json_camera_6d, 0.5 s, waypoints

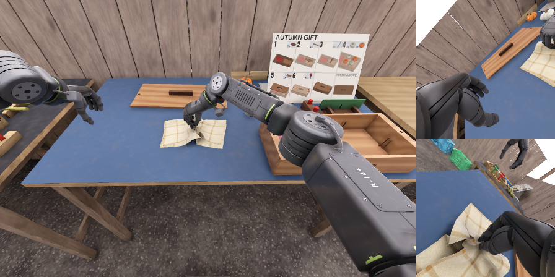R -61 -50 657, -7 64 76, -100 -7 -4, 0, tips 9 32 105, 17 40 105, 2 42 106, -11 38 102, -23 40 92. L -334 -72 501, 0 63 78, 1 78 -63, 44, tips 13 -11 105, 18 -67 105, 3 -68 105, -11 -68 102, -24 -70 92. Base. Head 0 46. Camera 483, 0 -69 -72
{"right": {"position": [-0.061, -0.050, 0.657], "rotation": [-0.025, 0.765, -0.644, -0.997, -0.065, -0.039], "gripper": 0.000, "thumb": [0.009, 0.032, 0.105], "index": [0.017, 0.040, 0.105], "middle": [0.002, 0.042, 0.106], "ring": [-0.011, 0.038, 0.102], "little": [-0.023, 0.040, 0.092]}, "left": {"position": [-0.334, -0.072, 0.501], "rotation": [1.000, -0.007, 0.000, 0.006, 0.776, -0.631], "gripper": 0.044, "thumb": [0.013, -0.011, 0.105], "index": [0.018, -0.067, 0.105], "middle": [0.003, -0.068, 0.105], "ring": [-0.011, -0.068, 0.102], "little": [-0.024, -0.070, 0.092]}, "base": [0.000, 0.000, 0.000], "head": [0.000, 0.800]}

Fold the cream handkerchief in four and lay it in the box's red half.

{"right": {"position": [-0.060, -0.058, 0.648], "rotation": [-0.024, 0.765, -0.644, -0.998, -0.054, -0.028], "gripper": 0.000, "thumb": [0.014, 0.055, 0.095], "index": [0.016, 0.029, 0.100], "middle": [0.004, 0.034, 0.102], "ring": [-0.011, 0.038, 0.102], "little": [-0.023, 0.040, 0.092]}, "left": {"position": [-0.333, -0.072, 0.501], "rotation": [1.000, -0.007, 0.000, 0.006, 0.776, -0.631], "gripper": 0.045, "thumb": [0.013, -0.011, 0.105], "index": [0.017, -0.067, 0.105], "middle": [0.003, -0.068, 0.105], "ring": [-0.011, -0.068, 0.102], "little": [-0.024, -0.070, 0.092]}, "base": [0.000, 0.000, 0.000], "head": [0.000, 0.800]}
